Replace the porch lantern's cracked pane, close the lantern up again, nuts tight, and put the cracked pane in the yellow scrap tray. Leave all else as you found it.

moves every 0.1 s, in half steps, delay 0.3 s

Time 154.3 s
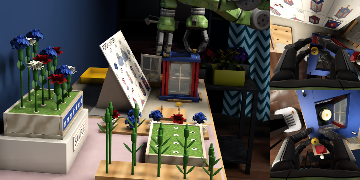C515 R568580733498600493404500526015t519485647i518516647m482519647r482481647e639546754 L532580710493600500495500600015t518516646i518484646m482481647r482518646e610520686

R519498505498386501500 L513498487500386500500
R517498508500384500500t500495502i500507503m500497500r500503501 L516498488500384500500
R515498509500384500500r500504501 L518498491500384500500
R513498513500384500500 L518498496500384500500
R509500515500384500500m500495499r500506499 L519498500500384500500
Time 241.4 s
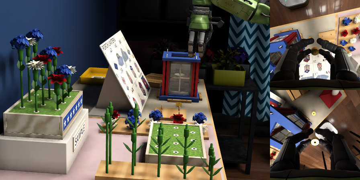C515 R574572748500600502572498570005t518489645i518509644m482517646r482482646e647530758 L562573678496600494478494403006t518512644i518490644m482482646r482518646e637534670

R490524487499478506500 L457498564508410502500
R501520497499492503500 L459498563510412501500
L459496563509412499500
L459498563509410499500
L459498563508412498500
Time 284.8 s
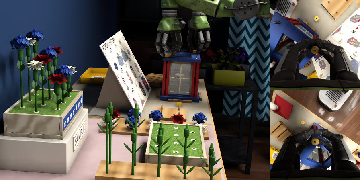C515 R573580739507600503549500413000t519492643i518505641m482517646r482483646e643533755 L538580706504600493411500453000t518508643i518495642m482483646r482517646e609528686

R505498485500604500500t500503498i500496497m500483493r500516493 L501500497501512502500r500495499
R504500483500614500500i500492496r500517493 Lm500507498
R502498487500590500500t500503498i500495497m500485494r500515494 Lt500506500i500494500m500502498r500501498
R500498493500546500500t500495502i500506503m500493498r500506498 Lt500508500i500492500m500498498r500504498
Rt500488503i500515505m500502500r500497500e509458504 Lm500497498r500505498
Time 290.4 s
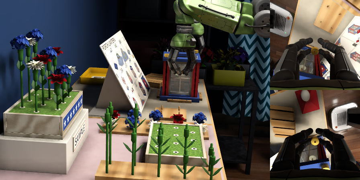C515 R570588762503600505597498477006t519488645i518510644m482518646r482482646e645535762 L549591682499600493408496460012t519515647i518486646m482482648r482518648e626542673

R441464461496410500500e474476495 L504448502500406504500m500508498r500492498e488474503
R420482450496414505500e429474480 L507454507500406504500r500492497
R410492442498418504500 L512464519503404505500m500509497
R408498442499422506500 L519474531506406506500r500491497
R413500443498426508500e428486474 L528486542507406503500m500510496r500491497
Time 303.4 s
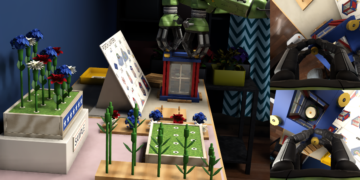C515 R541580736502600493407500463000t519491644i518506642m482517646r482482646e615531752 L564580704495600496436500577000t518509643i518494642m482482646r482517646e638527678

Rt500488503i500514504m500503500r500497500 L503498501501510502500t500512503i500486504m500497500r500504500
Rt500488503i500515504m500505501r500495501 Lt500512503i500485504m500495500r500506501
Rm500505501r500495501 Li500489503r500506501
R503500501500500500500 Lm500497500
Lr500501500
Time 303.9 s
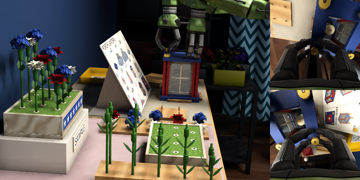C515 R538580736498600494403500525011t519485645i518512644m482519646r482482646e615531752 L563580707493600499493500600011t518515645i518488644m482481646r482518646e638529678

R504494502500494500500 L502494499499494498500
R506486501500484500500 L503486498499484498500
R510486501499456498500 L506486494500456500500
R516492499499418498500 L509492488500416500500
R518496503500392500500 L510498487500392500500
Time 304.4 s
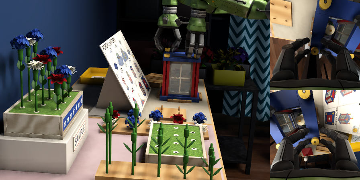C515 R538579735498600493403500523029t519478647i518522646m482523647r482477647e615531752 L563579706493600499491500600029t519523647i518477647m482477646r482523647e638529678

R519498505500384500500 L512498488500384500500
R517498508500382500500 L514500489500382500500
R515498512500382500500 L516498492500382500500
R511500514500382500500 L518498496500384500500
R508498516500382500500 L519498500500384500500
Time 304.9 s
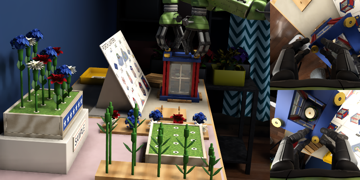C515 R542578736504600494413500450029t519478647i518522647m482523647r482477647e615527752 L564577704496600495425500566029t519523647i518477647m482477646r482523647e637531678

R503498517500382500500e496488500 L519500505500382500500e497500502
R501498516500382500500e494500499 L519500507500382500500e500488500
R498498515500382500500e494504499 L515500509500384500500e500486500
R494498513500382500500e496504500 L512500512500384500500e496494500
R493498511501382502500e494504499 L508498514500382500500e496496500
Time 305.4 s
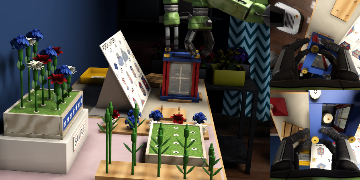C515 R544578740507600500505500400029t519478647i518522647m482523647r482477647e615523753 L569577703502600494407500463029t519523647i518477647m482477646r482523647e637534678

R489498509501384502500 L508498516502382499500e496502500
R487498506501382502500e499494498 L503498517500382500500e496506500
R488498503500382500500 L501498516500382500500e494508501
R487498498500382500500 L497498514500382500500e494514501
R486498497501384502500 L493498511501382502500e492520502
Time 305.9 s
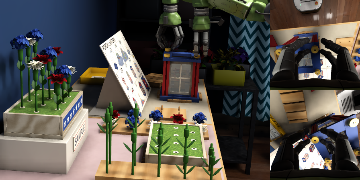C515 R541578744502600507595500469029t519478647i518522647m482523647r482477647e615523752 L571577707507600500501500400029t519523647i518477647m482477646r482523647e637533678

R490500492501384502500 L490500511501382502500e492520502
R491498489500382500500e500470500 L486498508501382502500
R493502488500392500500e498468501 L489502505500394500500
R496510490500414500500e498490501 L492510502500414500500e492514502
R500512493500444500500t500505500i500495500m500494500r500506500 L496512500502442499500t500495500i500505500m500504500r500495500
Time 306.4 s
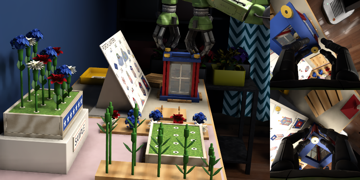C515 R537578743496600506578500562029t519478647i518522647m482523647r482477647e616522752 L569578710503600505584500446029t519523647i518477647m482477646r482523647e636536679

R502504496498476501500 L497504499501474502500
Rt500506500i500495500m500494500r500506500 Lt500495500i500506500m500504500r500495500
Rt500501499i500499499m500498499r500502499 Lt500496500i500505500m500504500r500495500
R503498501500500500500t500503498i500495498m500494497r500507497 Lm500504500r500501500
Rt500506497i500491496m500489495r500512495 Li500502499m500501500r500498499
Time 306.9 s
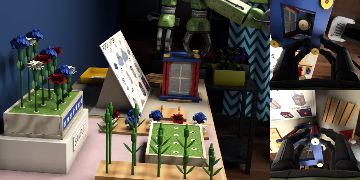C515 R535580741493600502522500598021t519482647i518519647m482519647r482481647e616518752 L567580711500600506599500510021t519518647i518481647m482480646r482519647e635540679

R504498502500526500500t500508497i500489496m500487495r500514495 L506498499500526500500t500496498i500506497m500506498r500493497
R508496509500572500500e497500499 L513498499500572500500t500493497i500511496m500511496r500487496e498496501
R510496513500604500500m500487496e496512498 L517500497500604500500t500493497i500511496m500512495r500485495e503486498
R515496512500614500500 L517498494500614500500r500486495e502478499
R517496508500616500500 L517498490500616500500
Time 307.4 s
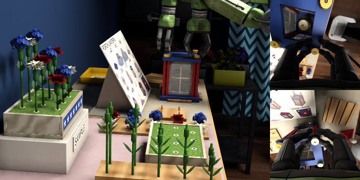C515 R535580741494600503536500593003t519490643i518509643m482518646r482483646e616519752 L567579711500600507600500496010t519513646i518488645m482482646r482518646e636540679

R518498506500616500500 L513498487500616500500t500506503i500490504m500502501r500497501
R518498503502616499500 L510498487500616500500m500503501
R519498500502616499500 L508498486498616501500m500504501r500496500
R518498496500616500500 L504500483498616501500m500505500r500495499
R517498494500616500500 L501500483499616498500r500494498
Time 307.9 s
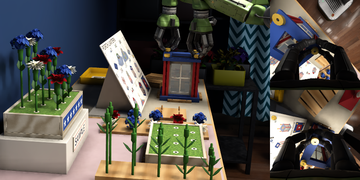C515 R539580744499600507599500514000t519491643i518507642m482517646r482482647e616523752 L571579709506600503545500411004t519511645i518491645m482482647r482518647e638533678

R515498491500614500500 L498500485499616498500m500506498r500493498
R513498487500614500500 L493500485500616500500m500507498r500493498
R510498487500616500500e496508500 L493500488500616500500r500492498e498494501
R508498486500616500500e494512501 L489500490498616501500m500508497r500492497
R504498483500616500500 L487500494498616501500
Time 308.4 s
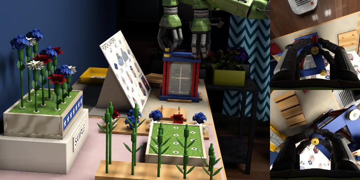C515 R543580742506600504559500419000t519491643i518507642m482517646r482482647e615527752 L571579704506600496442500418013t519515647i518485647m482482648r482518648e638527677

R499496484500616500500 L486500497500616500500m500509497r500491497
R498498485498616501500 L487500501500614500500m500509497
R494498487498616501500 L489500505500614500500m500510497
R491498489500616500500 L488500507501616502500m500510496r500490497
R490498492500616500500 L490498511501616502500m500511496
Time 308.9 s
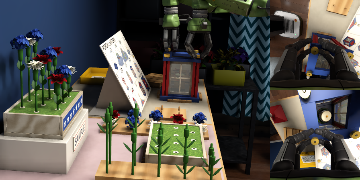C515 R543580738507600498466501406000t519491643i518507642m482517646r482483647e614530752 L567580702500600493400501502013t519515647i518485647m482482648r482517647e638525678

R490498495500616500500 L494498513498616501500r500489496
R487498498498616501500 L495500515498616501500
R491498501498590501500t500499501i500501501m500489496r500511496 L498500513500590500500t500506500i500495500m500506496r500494496
R498496501500544500500t500494502i500507503m500496498r500505498 L500498504501542502500t500508500i500492500m500503496r500498497
Rt500488503i500514504m500503500r500497500 L503498501501510502500t500507500m500502497r500499497
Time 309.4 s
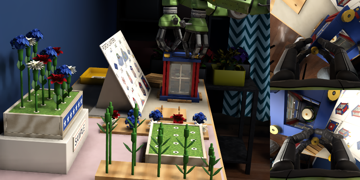C515 R540580735501600493401500485000t519491643i518507642m482517646r482483646e614535752 L563580705494600497454500589013t519515647i518485647m482482647r482517647e639522678

Rt500488503i500515504m500505500r500494500 Lm500502498r500500498
Rm500505500r500494500 Lm500501499r500500499
Lm500500499r500501499
Ri500502500m500501500r500499500 Lm500499500r500501500
R503496501501494502500t500499500 Lt500503500i500497500m500495500r500505500
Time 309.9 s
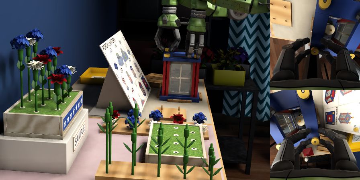C515 R538580736499600493403500526021t519481646i518518646m482520646r482480646e614536752 L563580707493600499493500600029t519523647i518478647m482481645r482519645e639521677

R504488500501482502500 Lm500494501r500506502e494510501
R509486499500456500500 L502494499500494500500t500499500i500501500m500498502r500503502
R514490501500418500500 L502486496500484500500t500498500i500502500e492516502
R518496503500392500500 L505486492500456500500i500502500m500501501e490534504
R520500506500382500500 L507494489500416500500r500499500e490546504
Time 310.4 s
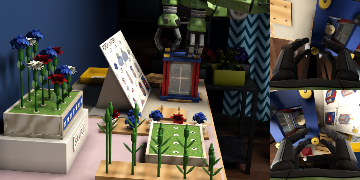C515 R538579735498600493402500520029t519477647i518523647m482523646r482477647e614536752 L563580707493600499493500600033t519525647i518475647m482477645r482523645e639522677

R517498508500380500500 L510498487500392500500
R515498512500382500500 L512498488500384500500
R511498514500382500500 L514498489500382500500
R508498516502382499500e497490499 L516500492500382500500e496506500
R505496516500382500500 L518500496500384500500
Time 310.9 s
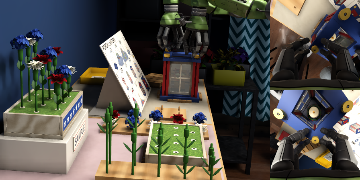C515 R542578737504600494426499432030t519477647i518523647m482523646r482477647e614532752 L564578704495600496441500581030t519523647i518477647m482477647r482523647e638530678

R502498515500382500500 L519498500500384500500
R498498515500382500500 L519498505500382500500
R494500513500382500500e497490499 L519500507500382500500e497498502
R491498512501382502500e497500499 L515500509500384500500e496490500
R489498509501382502500e499504498 L512498512500384500500e496492500
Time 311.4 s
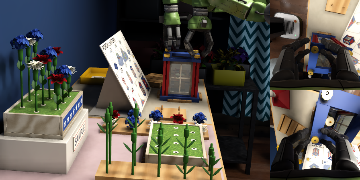C515 R544578741507600501527499404030t519477647i518523647m482523646r482477647e615529752 L568578702501600494401500484030t519523647i518477647m482477647r482523647e637533678

R489498505500384500500e497504499 L509498515500382500500e494498501
R487498501500382500500e496502500 L506498517502382499500e496500500
R486498499500382500500 L503498517502382499500e496502500
R486498497501382502500 L499498514500382500500e494510501
R489498493501382502500 L497498514500382500500e494514501
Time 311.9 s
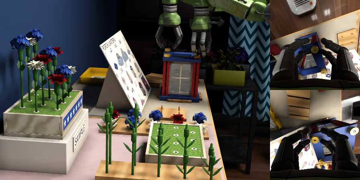C515 R540578744501600507600499491030t519477647i518523647m482523646r482477647e614529752 L571578706506600498480499402030t519523647i518477647m482477647r482523647e637533678

R494500490500382500500 L494500513500382500500e492520502
R493500488498394501500 L490498511501382502500e492518502
R496510490500416500500e498498501 L488500507501384502500e492520502
R500510493500444500500t500505500i500495500m500495500r500505500 L489502505500394500500
R502504496500474500500 L489510502500414500500
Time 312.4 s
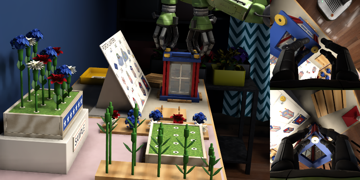C515 R536578742495600505562499579030t519477647i518523647m482523646r482477647e615527752 L570578710505600504571499429030t519523647i518477647m482477647r482523647e636535679

Rt500505500i500495500m500495500r500505500 L494510501501442502500t500495500i500505500m500505500r500495500
Rt500504500i500495500m500495500r500505500 L500506500500474500500
Rt500503499i500496499m500496499r500504499 Lt500495500i500505500m500505500r500495500
Rt500505498i500492497m500491497r500509497 Lt500496500i500505500m500505500r500495500
Rt500507497i500489496m500487495r500513495 Lt500498499i500503499m500504499r500497499
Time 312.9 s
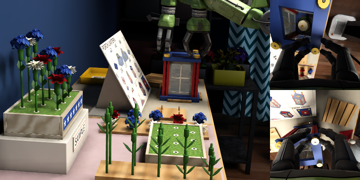C515 R535580741494600502521499598021t519482647i518519647m482519647r482481647e615527752 L567579711500600507600500508028t519522647i518478647m482478647r482522647e635541679

Ri500491496 Lt500495498i500507497m500508497r500492497
R505498504498524501500r500512495 L506500499500526500500t500493497i500511495m500513495r500487495
R508498509500570500500i500499499 L513500499500572500500m500513495
R510498513500604500500 L517498497501604502500
R515498512501616502500 L519498493500614500500
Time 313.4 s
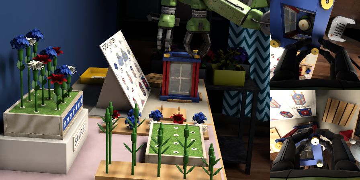C515 R535580741494600502524499597000t519490644i518506642m482517646r482483646e615527752 L567580711500600506600499508011t519514645i518487645m482483647r482518646e635541679

R517498508500616500500 L517498490500616500500
R518498506500614500500 L513498487500616500500e503464498
R518498503500616500500 L509498485500616500500
R519498500500616500500 L507498484500616500500
R518498496500614500500 L504498483498614501500
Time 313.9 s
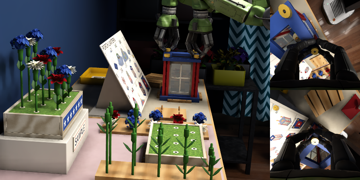C515 R538580744497600506589500545000t519491644i518506642m482517646r482482646e615529752 L570580710505600505571500429000t518509644i518494642m482483646r482517646e637536678

R517498494500616500500 L499498484498616501500
R515498491500616500500 L497498483500616500500
R513498487499616498500e494504499 L493498485500616500500e496498500
R510498487499614498500e494498501 L491498489500616500500e494510501
R507498484500616500500e496498500 L488498491500616500500e497506502
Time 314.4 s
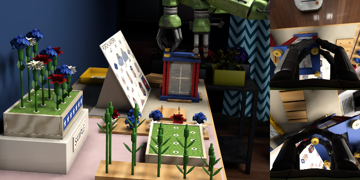C515 R542580743504600506582500443000t519491644i518506642m482517646r482482646e615531752 L571580706506600498471500404000t518509644i518494642m482483646r482518646e638529678

R504498483500616500500e497492499 L487498494500616500500e496502500
R502498485500616500500e498496501 L486498497499616503500e497504502
R498498485500616500500e498502501 L487498501499616503500e498500501
R494498487500616500500e498502501 L487498506500614500500e497502502
R491498489498616501500e498500501 L488498507500616500500e494502501
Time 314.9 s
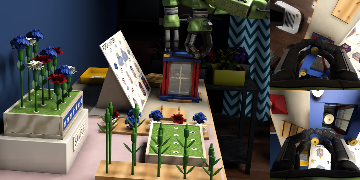C515 R544580739507600498477500403000t519491644i518506642m482517646r482482646e615531752 L568580702501600494400501491000t518509644i518494642m482483646r482517646e638529678

R490498492498616501500e500500500 L490498511500616500500e496504500
R488498496500616500500e502500499 L494498513500616500500e498502501
R487498498500616500500e499498498 L495498515501614502500e498504501
R490498499500590500500t500499500i500501500m500490496r500510496 L498498513501590502500t500501500i500499501m500511496r500490496e497504499
R497498499500544500500t500494501i500507502m500496498r500504498 L501498506500544500500t500506501i500492503m500505498r500496498e496502500
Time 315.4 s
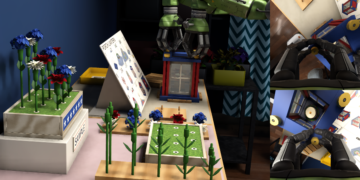C515 R540580736502600493404500474000t519491644i518506642m482517646r482483646e615532752 L563580704495600496445500584000t518509644i518494642m482483646r482517646e638529678

Rt500488503i500514504m500503500r500497500 Lt500511503i500486504m500497500r500503500
Rt500488503i500515504m500505501r500494501 Lt500512503i500485504m500495501r500505501
Rm500505501r500494501 Li500489502m500495500r500506501
Lr500504500
Rr500499500 Lt500501500
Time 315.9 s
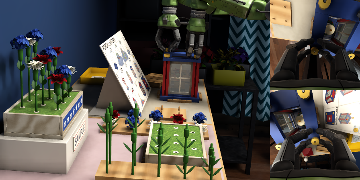C515 R538580736498600493403500525011t519485645i518512644m482518646r482482646e614532752 L563580707494600500494500600011t518515645i518488644m482481646r482518646e638530678

R504494502501494502500 L503496498500494500500
R506486501501484502500 L503488498501484502500
R509484499500456500500 L506486494501456502500
R514490501500418500500 L507492489500416500500m500501500
R518498503500392500500 L509498485500392500500
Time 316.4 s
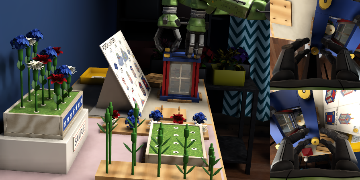C515 R538579736498600493402499522029t519477647i518522646m482523647r482477647e615532752 L563579706494600500490500600029t519523647i518477647m482477647r482523646e638530678

R519500507500382500500 L510498487500384500500
R515498509500382500500 L515498491499382498500
R515498512500382500500 L517498494499382498500
R513498513502382499500 L518500496500382500500
R509498515502382499500 L519500500500382500500
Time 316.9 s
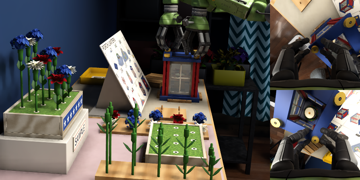C515 R542578736503600494414499450029t519477647i518523646m482523647r482477647e615529752 L564578703495600496425499566030t519523647i518477647m482477646r482523646e638532678

R505498516500382500500 L518498503500384500500
R501498516500382500500 L518498506500384500500
R498498515500384500500 L515500509500384500500
R494498513500382500500e497470499 L513500513499382498500
R491500512500382500500 L509498515501382497500
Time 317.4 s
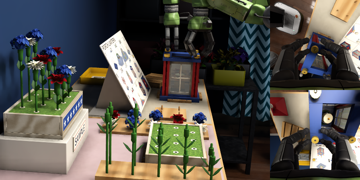C515 R544578740507600500517499401029t519477647i518523646m482523647r482477647e616522753 L569578703503600494412500453030t519523647i518477647m482477646r482523646e636537678

R489498509500382500500e496496498 L508498516500384500500
R487498506501384502500e497506499 L505500516500384500500
R487496501501384502500e497502499 L499500514500382500500
R487496498500382500500 L495496515501382502500
R488500496500382500500 L494498513501382502500
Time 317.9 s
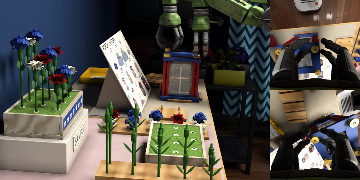C515 R541578744503600506595499470029t519477647i518523646m482523647r482477647e615519752 L572578707507600499501499400030t519523647i518477647m482477646r482523646e635539679

R487498494498384501500e497508499 L490498511501382502500e499488498
R491500489500382500500 L488500507502382499500
R495502489501394502500 L487504506503392501500
R498510489500414500500 L491512501501412502500
R498510492498442501500t500506500i500496500m500494500r500505500 L496510500500442500500t500495500i500505500m500505500r500496500
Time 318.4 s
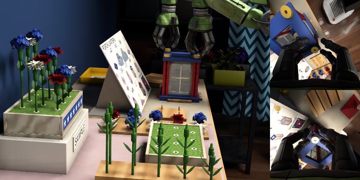C515 R537578743497600506578499563029t519477647i518523646m482523647r482477647e615518752 L569578710504600505584499446030t519523647i518477647m482477646r482523646e635540679

R501506497498474501500e498518501 L500504500500474500500
Rt500506500i500495500m500494500r500505500 Lt500495500i500505500m500505500r500496500
Rt500504500i500496500m500495500r500505500 Lt500496500i500505500m500505500r500496500
Rt500502499i500498499m500496498r500502499 Lm500499500r500496500
Rt500504498i500494498m500492497r500507498 Lm500499500r500496500
